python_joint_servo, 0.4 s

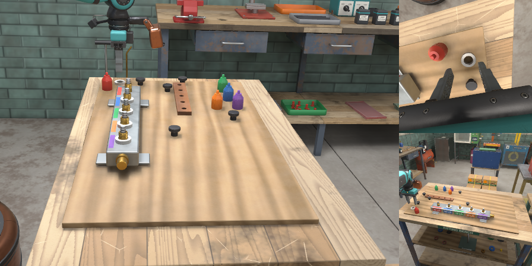R joints -26 1 102 0 77 22, 607 263 76, 0 0 -100, -7 100 0, 49. Camera 789 -1309 525, 5 92 -40, 100 -4 5
arm.servo_j([-0.450, 0.025, 1.777, -0.003, 1.342, 0.383])
arm.gripper.move(0.049)

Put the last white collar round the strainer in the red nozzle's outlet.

arm.servo_j([-0.461, 0.036, 1.813, 0.002, 1.292, 0.393])
